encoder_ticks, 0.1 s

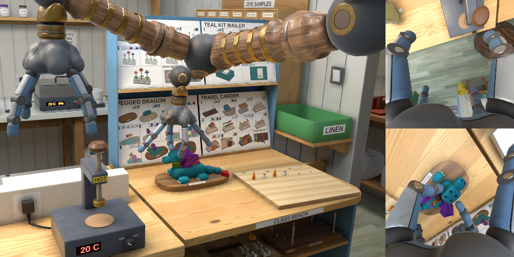R joints 33 83 -109 77 88 -68 75, 782 -192 1000, 1 3 -100, 87 -50 -1, 51, tips 0 -35 179, 144 0 160, 0 35 179, -144 0 160. L joints -24 76 70 98 -78 -111 20, 676 449 1257, 0 0 -100, 0 -100 0, 195, tips 0 110 179, 110 0 179, 0 -110 179, -110 0 179. Torso joints 520. Base. Camera -66 1056 1490, 51 -82 -26, -84 -54 4
2424,2994,805,2928,3048,1278,2907,51,0,-35,179,144,0,160,0,35,179,-144,0,160,1777,2909,2844,3168,1165,782,2279,195,0,110,179,110,0,179,0,-110,179,-110,0,179,520,0,0,2048

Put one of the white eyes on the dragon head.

2464,3015,815,2987,3049,1262,2922,50,0,-35,179,146,0,158,0,35,179,-146,0,158,1776,2909,2844,3169,1164,782,2278,195,0,110,179,110,0,179,0,-110,179,-110,0,179,520,0,0,2048
